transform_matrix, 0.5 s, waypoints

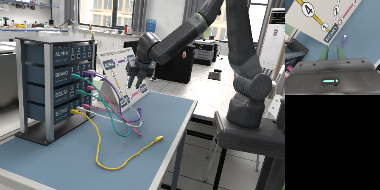R 573 64 141, 29 -37 -88, -85 -53 -6, 27. Camera 374 1061 414, 15 -94 -29, -98 -18 11
matrix: 0.446 -0.846 0.292 0.573 -0.764 -0.530 -0.367 0.064 0.466 -0.059 -0.883 0.141; gripper: 0.027

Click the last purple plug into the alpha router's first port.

matrix: 0.181 -0.979 0.090 0.545 -0.877 -0.202 -0.436 0.000 0.446 0.000 -0.895 0.043
